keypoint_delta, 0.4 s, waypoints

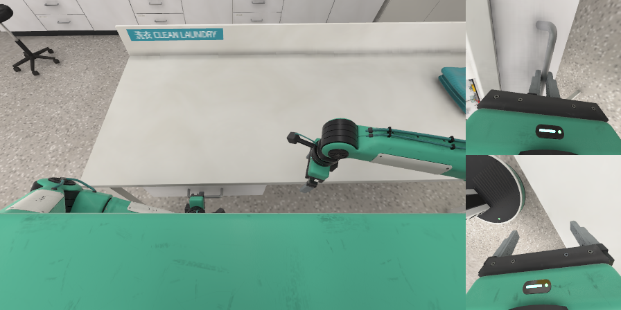R 239 571 261, 0 100 5, 32 -5 94, 110. L -131 791 253, -1 67 74, 1 74 -67, 12. Base. Head 0 60. Camera 1493, 0 87 50, 100 0 0

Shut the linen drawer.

R500500500 L501499501500510490501489509 B500500500 E500499
